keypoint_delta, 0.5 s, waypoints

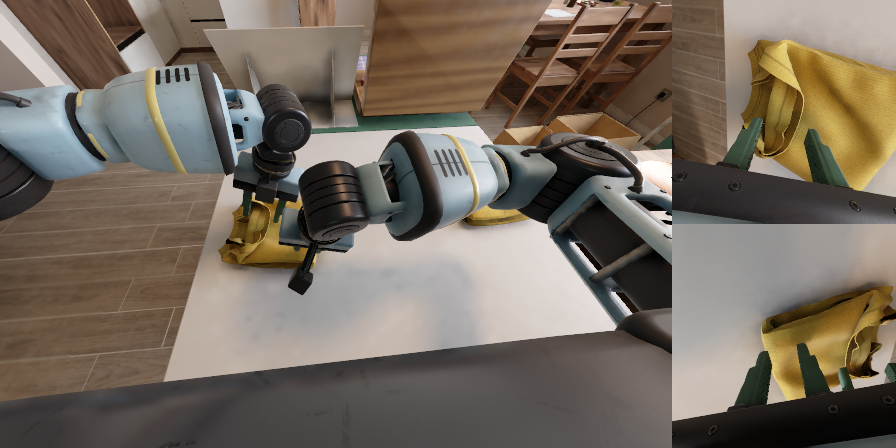R -55 385 223, -25 93 27, -97 -26 0, 30. L -154 366 292, -37 93 -9, 93 37 0, 50. Base. Head -6 54. Camera 1242, 0 81 58, 100 0 0

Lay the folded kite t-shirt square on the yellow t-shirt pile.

R494531499517499499515506499 L507523496479497507484486507 B500500500
